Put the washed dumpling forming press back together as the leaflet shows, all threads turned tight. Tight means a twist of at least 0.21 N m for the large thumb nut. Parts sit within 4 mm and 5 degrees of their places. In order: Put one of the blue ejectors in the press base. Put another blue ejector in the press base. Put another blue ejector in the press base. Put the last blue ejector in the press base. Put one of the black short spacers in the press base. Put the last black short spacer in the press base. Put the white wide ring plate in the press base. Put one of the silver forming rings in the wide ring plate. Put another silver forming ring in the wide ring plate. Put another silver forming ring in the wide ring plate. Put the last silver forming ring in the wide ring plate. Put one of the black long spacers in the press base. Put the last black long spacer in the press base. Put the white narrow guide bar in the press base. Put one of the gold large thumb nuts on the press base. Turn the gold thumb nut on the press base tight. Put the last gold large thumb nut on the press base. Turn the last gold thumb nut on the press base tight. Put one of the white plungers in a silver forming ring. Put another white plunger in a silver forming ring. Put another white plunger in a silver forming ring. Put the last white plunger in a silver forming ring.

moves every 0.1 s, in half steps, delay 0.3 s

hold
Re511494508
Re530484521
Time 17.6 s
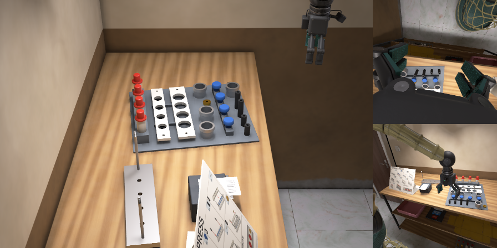C536 R603701621500600500482500402112e636582521

Re543476530
R502498499e537480526
Re520490513
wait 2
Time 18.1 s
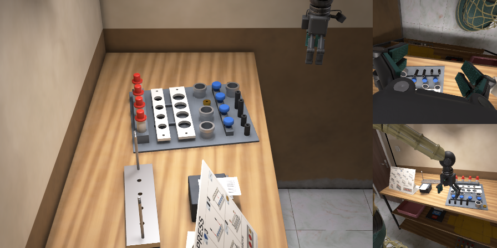C536 R603701621500600500483500402112e643578527

hold
hold
B507500496
B520500489
B533499480
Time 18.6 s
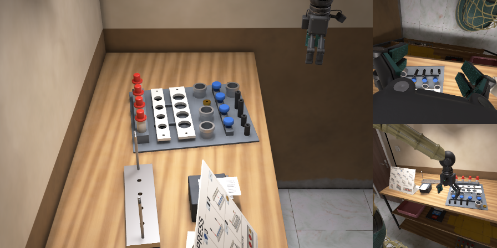C536 R603700621500600500482500402112e643578527

B545499473
R499502503 B553499469
B557498466
B559498465
B555498469
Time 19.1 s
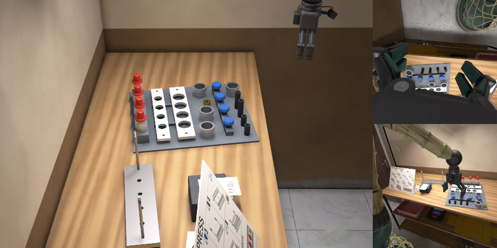C536 R596701632500600500475500403112e628578536

B546499474
B535499481
B522500488
R502498496
hold
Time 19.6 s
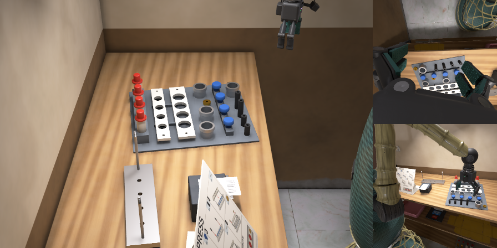C536 R587701650500600500464500407112e609578549

hold
R500498500
hold
hold
hold
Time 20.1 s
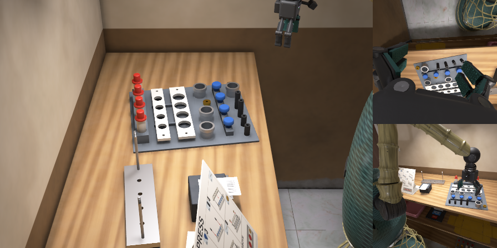C536 R586701650500600500464500407112e607578550

hold
R496506498499500498500
R492516493499500496500e500500513
R487526490498502494500e505498524
R482536486496502491500e504500532
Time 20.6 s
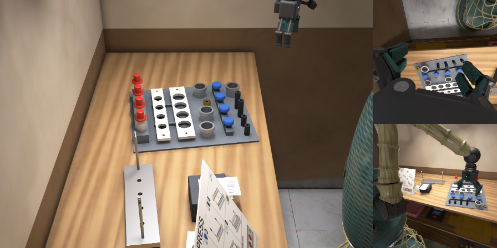C536 R586701649501600499464500407112e607578550

R474546482496502488500e503502540
R468552477498502487500e503500548
R460554470499502488500e507500555
R453556465498500491500e509502561
R448558461500500493500e509506566
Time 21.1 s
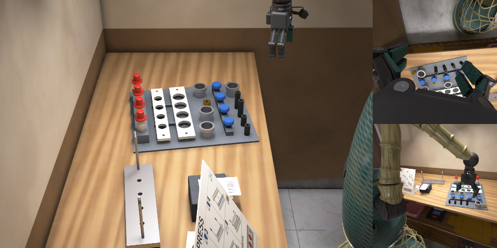C536 R580712645510599497462501408112e608578560

R442556456502500496500e512506569
R435550451e515508569
R433540448502498503500e516508568
R431534445505498506500e518510567
R429526443503500510500e517510565
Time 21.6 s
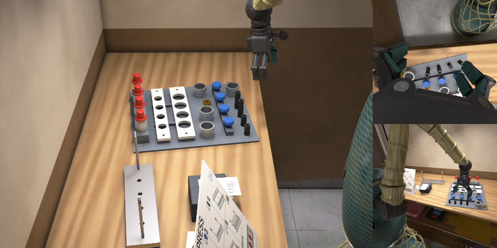C536 R565727634516599497462504408112e609580577

R432518443502500513500e517512562
R436510448501500514500e518512557
R444506452498500514500e517512550
R454500459498500514500e516510541
R465498467498500511500e514508532
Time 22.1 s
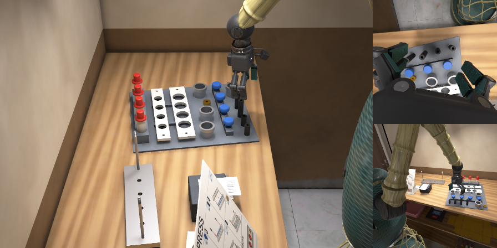C536 R544734619507600501462504408112e612583592

R478498477499500508500e510506523
R489498488e505504514
hold
hold
R500512497498500501460
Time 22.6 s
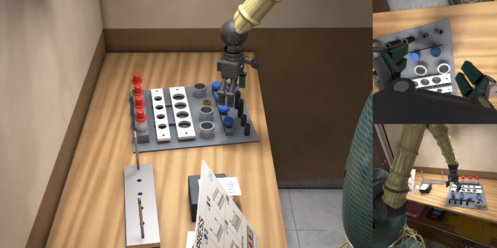C536 R537734613500600500462501408112e614585599

R499526496498500501460
R500536497500500500460
R499538498500500500460
R499528498500500500474
R502518499
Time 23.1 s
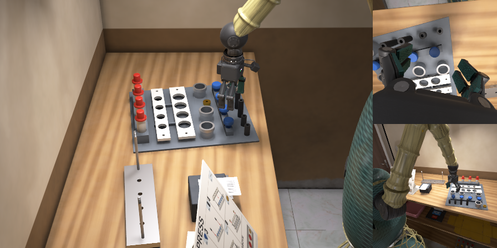C536 R537738612500600500462500408076e611587600

R500508500
R500504500
hold
hold
hold
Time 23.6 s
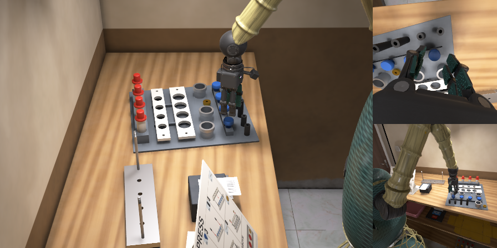C536 R537743612500600500462500408051e607589601

hold
hold
R499500498
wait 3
R497526500500502500497
R496552501
R496558501
R498546501
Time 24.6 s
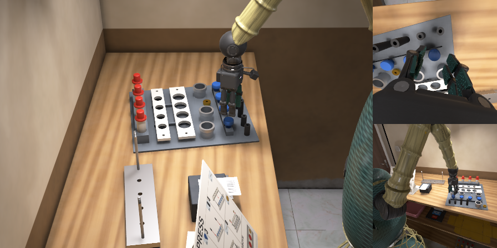C536 R537745612500600500461500408048e605590601

R502528499
R502512499
R500504500
hold
R500500500500500500460
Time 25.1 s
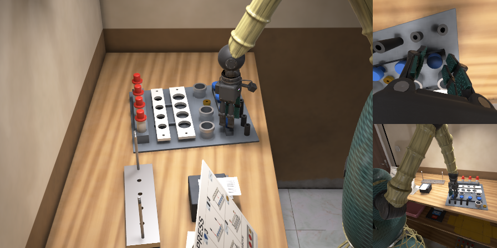C536 R536756612500600500461500408048e596595602

R502500499500500500460
R502500499500500500460
R500500500
hold
hold
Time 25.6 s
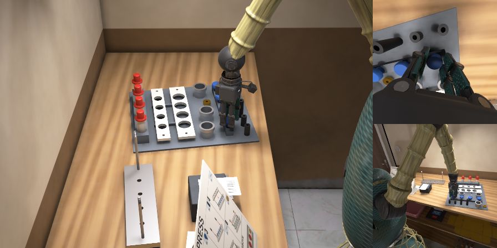C536 R536756612500600500461500408035e596595602

hold
R499470498
R498440497
R491418484e555464483
R477416470e546466475
R455442447e507480462
R436476425e466498455
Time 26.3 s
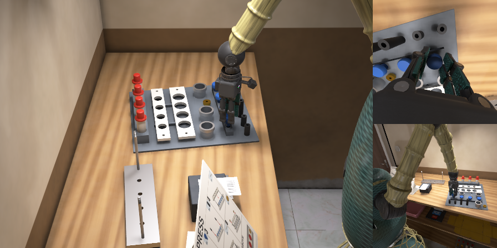C536 R536745611500600500461499408035e604590600

R427500417e445510451
R428508414e441514452
R430508415e442518453
R430508415e445518454
R428508414e444522452
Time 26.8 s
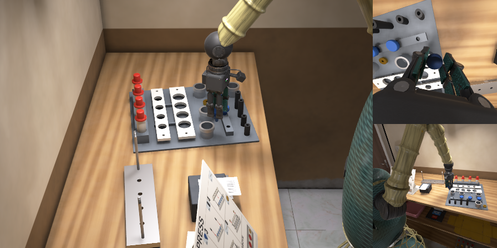C536 R521738595501600500461500408035e596589587

R426510413e445524451
R429510413e448526451
R430508415e450528450
R429506416e451528449
R429508416e451532449
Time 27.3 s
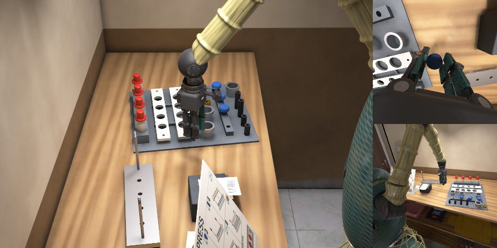C536 R501740572500600500461500408035e581595573

R429508416e453534451
R430510415
R430508415
R431510419
R445520434e458542471
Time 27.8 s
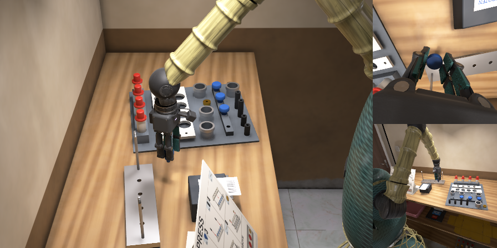C536 R480742546500600500461500408035e567604558

R461528452e463542501
R479528476e474530512
R491522492
R499512498
R502508499
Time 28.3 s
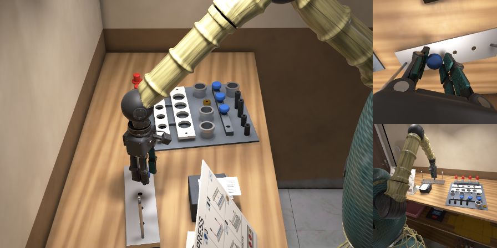C536 R467747531500600500461500408035e557615552

hold
hold
hold
R492516503
R485530506
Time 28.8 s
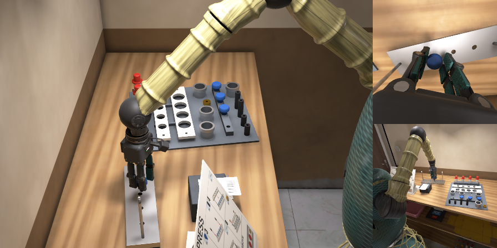C536 R466750531500600500461500408035e556616552

R488532504
R496524501
R500520500
R500520500
R500516500
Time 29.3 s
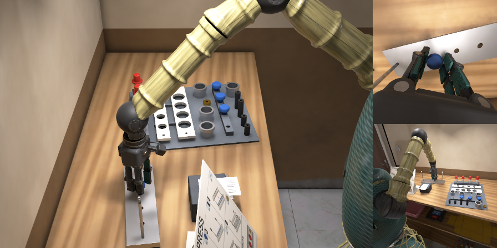C536 R464755531500600500461500408035e553620552

hold
hold
R498496501
R500478500
R502464499
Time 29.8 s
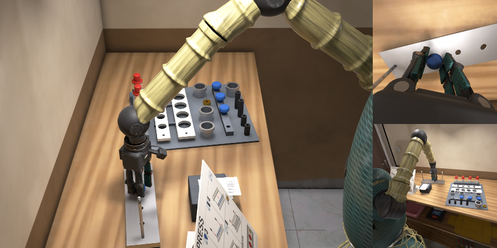C536 R464757531499600500461500408035e552621552

R506464498
R510478497
R508490497
R505494496
R506496498
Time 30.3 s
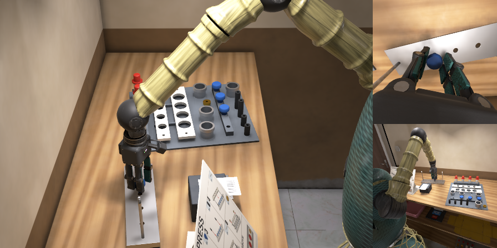C536 R465751531499600500461500408035e555617552

hold
hold
hold
R491514502
R487528502
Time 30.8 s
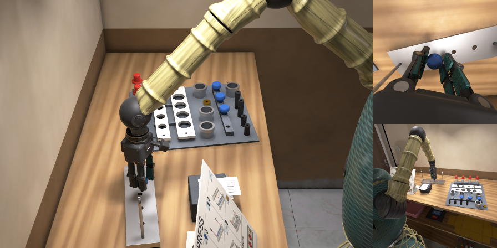C536 R466750531500600500461500408035e556616552

R490530503
R497522502
R500520500
R502520499
R500514500
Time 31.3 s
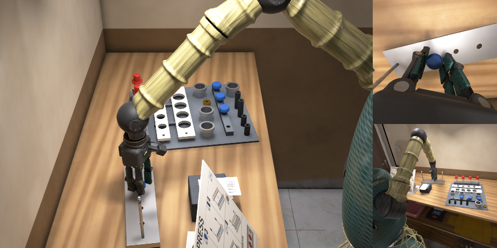C536 R464755531500600500461500408035e553620552

hold
hold
R500510500499500498510
R500510500499500498509
hold
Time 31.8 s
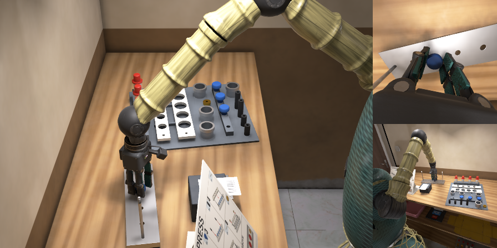C536 R464757531499600500461500408035e552621551

hold
R501482502
R500458500
R509444516500498500507
R530446543500496500500
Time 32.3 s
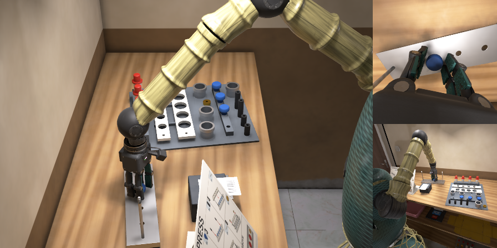C536 R464758531500600499461499408044e552621552

R548462567500496500500e543454553
R554478582500494500500e541460561
R558488587500494500500e541466564
R562492589502494499500e541468564
R560492590502492499500e543470563
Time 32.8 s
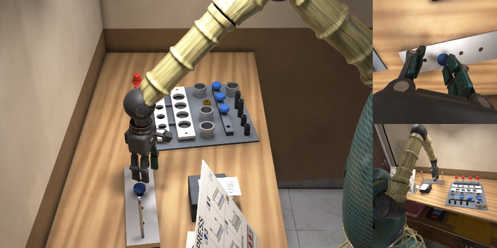C536 R473746544499600499464499407051e562610562

R560492590500492500500
R560490590500494500500
R562490589500494497500
R559490588502494499500
R559492588502494499500
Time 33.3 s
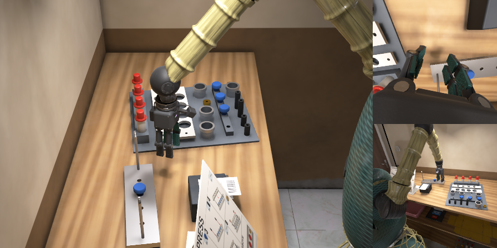C536 R489744566499600499470499405051e575601580

R559490588502494499500
R562490589502494499500e555488563
R561490587502492499500e557490565
R559492588502492499500e557492559
R560492590502494499500e559494555
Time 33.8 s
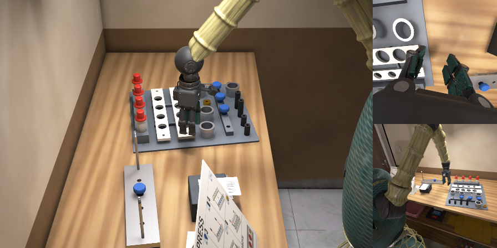C536 R506742590499600500476499403051e590596596

R561490587500494497500e563494553
R559490588500494500500
R559490588500494500500
R552498576502494499500
R540512560
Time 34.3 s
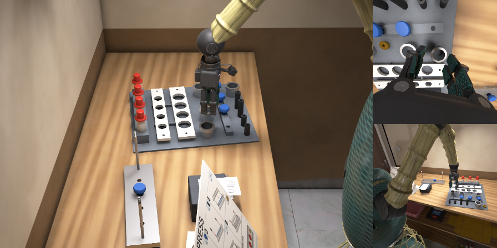C536 R523739615500600499482499402051e607595613

R523522538502498499500
R509522518
R502516506
R500510500
R500504497
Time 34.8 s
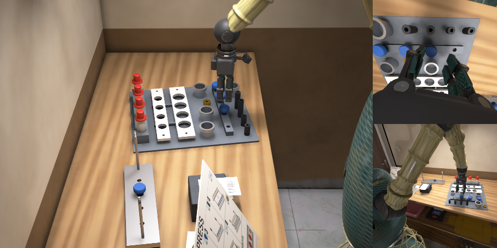C536 R534743631500600499486499401051e615597621

hold
hold
R500518503500500500497
R498538507e477520513
R498550507e470524513
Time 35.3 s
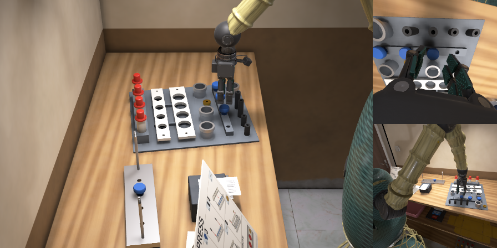C536 R534744631500600500486500401051e614597621

R500552503e467524510
R500538500e474518505
R500524497e481510502
R500512497e488504501
R502508499e494504502
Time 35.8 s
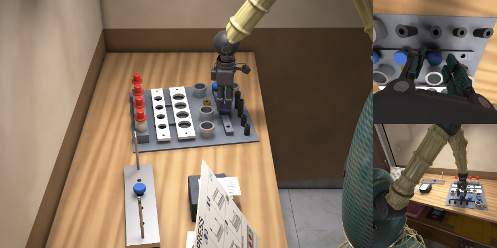C536 R534756632500600500486500401048e606603624

Re498502501
hold
R499498498500500500460
R499500498500498500460
R500500500500500500460
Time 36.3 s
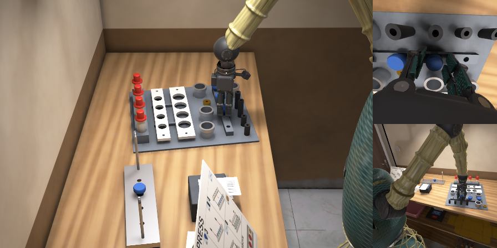C536 R534758632500600500486500401048e605604624

R500498500500500500465
hold
hold
hold
hold
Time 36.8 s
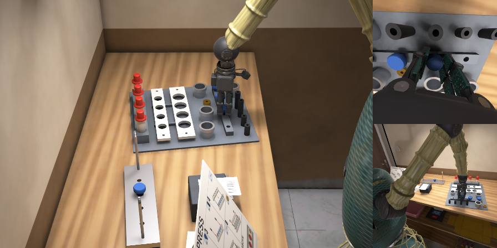C536 R534758632500600500487500401034e605604624

hold
R500474500
R500444497
R495418486
R484414469e539464473
R467436443502496499500e508474464
R454468419502494499500
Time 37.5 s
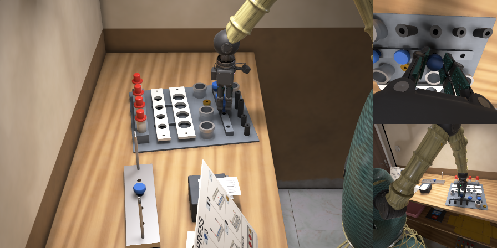C536 R533748631500600500487500401034e611599622

R447490410500494500500
R446500405497494500500
R449502406497494500500
R447502407498494501500e447504457
R446502405500494500500e449506456
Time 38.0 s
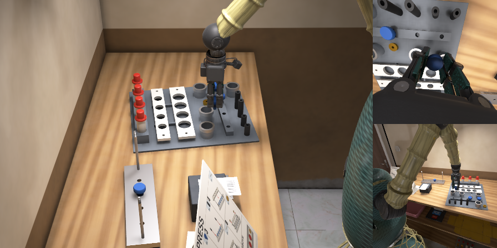C536 R521738611500600500491500400034e604594609

R446502405500494500500
R448504404498494501500
R447502407498494501500
R449502406498494501500
R447502407498494501500
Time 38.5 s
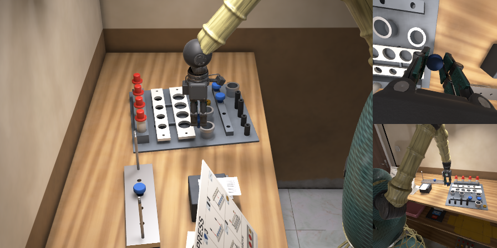C536 R506739585501600501497501400034e590596595

R447502407498494501500e456518455
R447502407498494501500e456520455
R447502407498494501500e457520450
R447502407498494501500e457522447
R447502407500494500500e457524447
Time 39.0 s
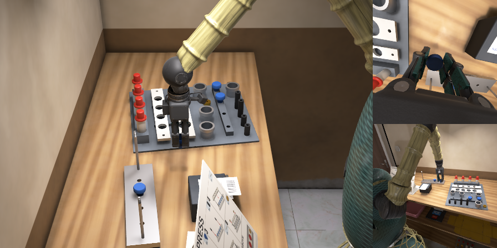C536 R492739560500600500502500400034e577600581

R447500407500494500500e459526446
R447502407498494501500e462528446
R448504409500494503500e463532448
R450510407498494501500
R453520415498494501500
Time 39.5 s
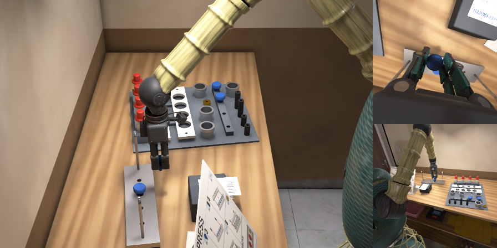C536 R475740532501600500509500400034e565607566

R468538444
R484548472
R496540491
R500526500
R500512500
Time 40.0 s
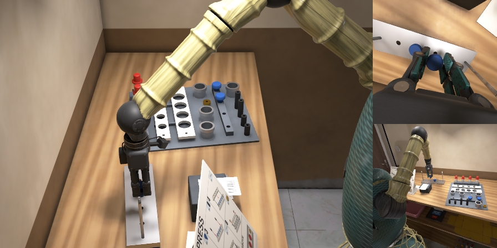C536 R466748516500600500512500401034e555618554

R500506500
hold
hold
hold
R500514500
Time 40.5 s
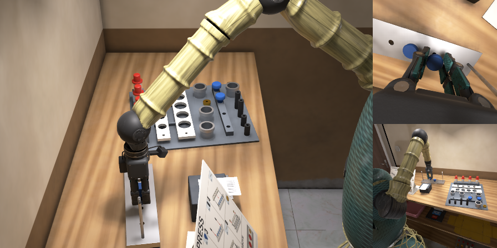C536 R466751517500600500512500401034e553620553

R498526501501500502500
R497528500
R499522498
R500520500
R501520502
R500512500
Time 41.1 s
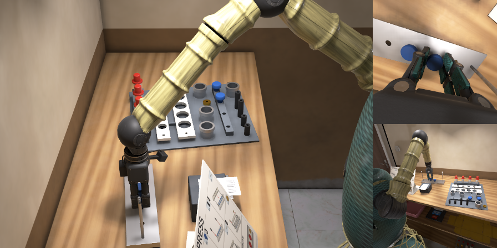C536 R466756517499600500512500401034e551623552

hold
hold
R500506500502500499510
hold
R500502500500500500500
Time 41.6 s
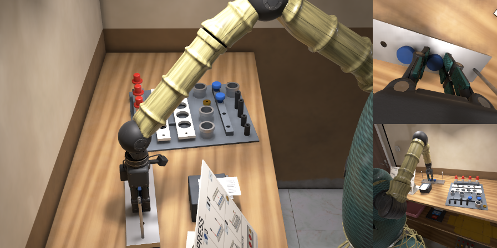C536 R466759517499600500512500401034e550624552

hold
R503482500
R500456500
R508442517500500500507
R525448549e532458546
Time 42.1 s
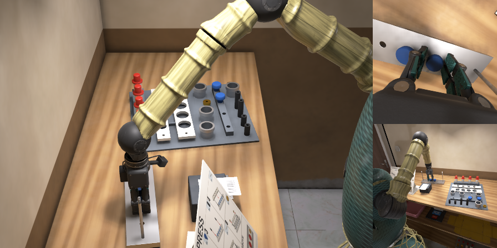C536 R466759517499600500512501401044e551623552

R536466578
R542482596
R546490601
R546492598
R548492599
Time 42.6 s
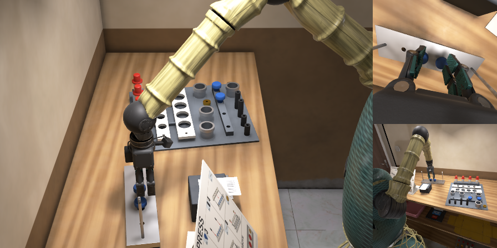C536 R473747532499600500512500401051e560613563

R549494601e540478570
R548494599
R546492601
R546492601502498499500
R548492599
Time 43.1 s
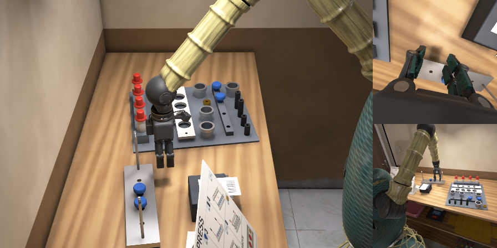C536 R486746559499600500512500401051e571606582

R548492599e551490567
R548492599e551492567
R546492601
R546492598
R548494599
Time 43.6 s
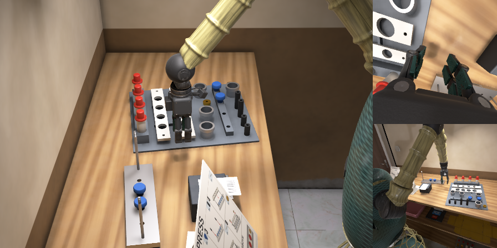C536 R498744584499600500513500401051e584602600

R546492601
R546492601e557504562
R546492598e559506561
R548492599e558506554
R548492599
